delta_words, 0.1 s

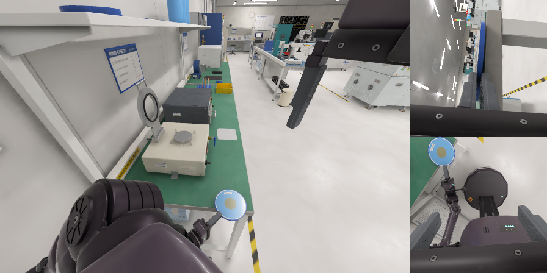R 158 94 116, 0 100 0, 64 0 -77, 110. L 60 670 290, 75 0 67, 0 100 0, 6. Camera 676, 0 61 79, 100 0 0

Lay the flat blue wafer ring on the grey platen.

R right 0 tipaway 0 L right 4 up 23 away 5 ccw 3 close 6
